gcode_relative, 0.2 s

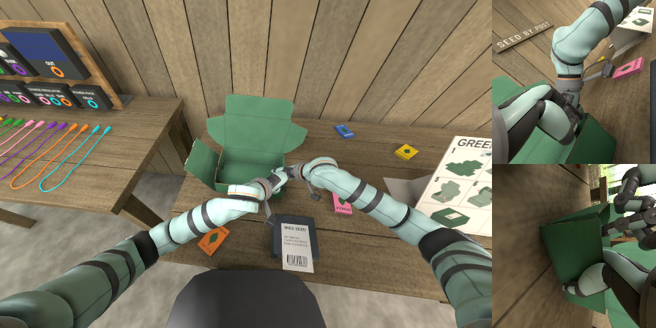R 508 -134 20, 55 -6 -83, 11 99 0, 6, tips 14 30 105, 18 47 106, 3 48 105. L 424 -121 83, 31 -33 -89, -62 64 -45, 0, tips 18 -37 68, 14 -40 105, 5 -37 62. Base. Head 0 44. Camera 146 1 558, 61 0 -79, 0 -100 0

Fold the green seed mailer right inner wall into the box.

T1 G91 G1 X0.0 Y0.0 Z0.0 A0.0 B0.0 C0.0 S5.2
T1 M100 (thumb) 0.2 -10.9 2.9
T1 M100 (index) -0.4 5.4 1.8
T1 M100 (middle) -0.2 2.8 0.3
T2 M100 (index) -0.2 -2.3 0.4
